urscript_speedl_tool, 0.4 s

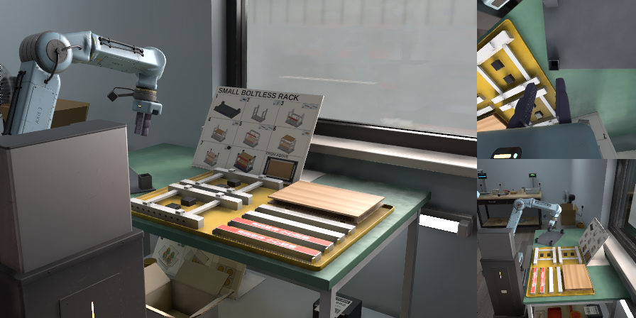R -291 312 1499, -18 97 -19, -61 4 79, 32. Base. Camera 492, 0 26 97, 100 0 0

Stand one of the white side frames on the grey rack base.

speedl(in_tool([-0.059, -0.056, 0.032, 0.23, -0.09, -0.68]), a=5)
rq_move(142)
set_base([0.000, 0.000, 0.000])
